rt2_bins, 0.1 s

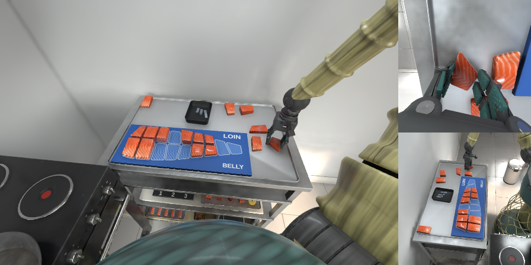R 454 -555 34, 0 0 -100, 70 71 0, 50. Base. Head -23 46. Camera 126 -33 617, 64 -27 -72, -39 -92 0

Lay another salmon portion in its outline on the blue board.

0 129 131 140 128 128 117 150 128 128 128 128 128
